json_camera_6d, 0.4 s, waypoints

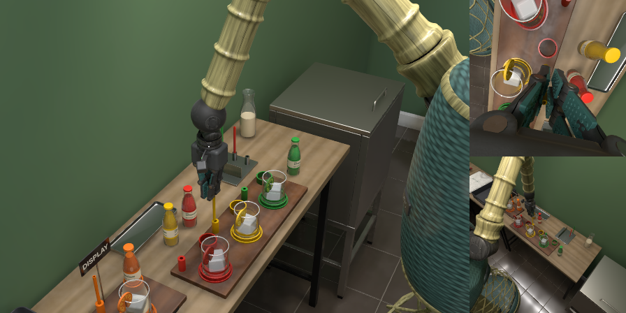R -64 88 1498, -1 82 57, -87 -29 41, 6. Base. Camera 1946, 0 -82 -57
{"arm": {"position": [-0.064, 0.088, 1.498], "rotation": [-0.499, 0.494, -0.712, -0.866, -0.290, 0.406], "gripper": 0.006}, "base": [0.000, 0.000, 0.000]}

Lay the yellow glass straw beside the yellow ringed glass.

{"arm": {"position": [-0.061, 0.091, 1.504], "rotation": [-0.499, 0.494, -0.712, -0.866, -0.290, 0.407], "gripper": 0.000}, "base": [0.000, 0.000, 0.000]}
